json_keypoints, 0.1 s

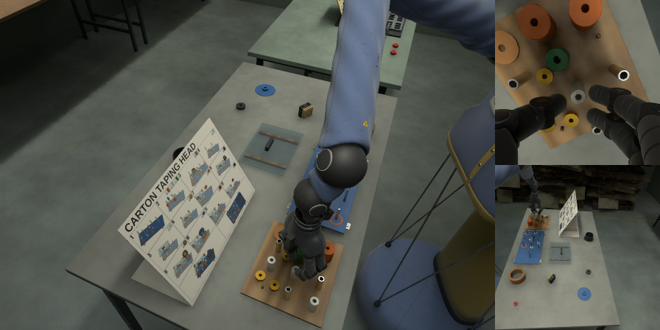R 663 318 97, 0 0 -100, -63 78 0, 24, tips 0 -24 177, 15 22 178, -15 22 178. Base. Camera 760 756 903, 5 -69 -73, -100 -8 0
{"arm": {"points": [663.0, 318.0, 217.4, 676.8, 301.3, 97.4, 649.3, 335.4, 97.5], "thumb": [0.0, -24.2, 176.9], "index": [15.2, 22.0, 178.0], "middle": [-15.2, 22.1, 178.0]}, "base": [0.0, 0.0, 0.000]}

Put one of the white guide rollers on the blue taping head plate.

{"arm": {"points": [667.7, 318.5, 197.0, 681.2, 301.7, 77.0, 653.7, 335.8, 77.1], "thumb": [0.0, -24.2, 177.0], "index": [15.2, 22.2, 177.5], "middle": [-15.2, 22.2, 177.5]}, "base": [-0.1, 0.0, 0.000]}
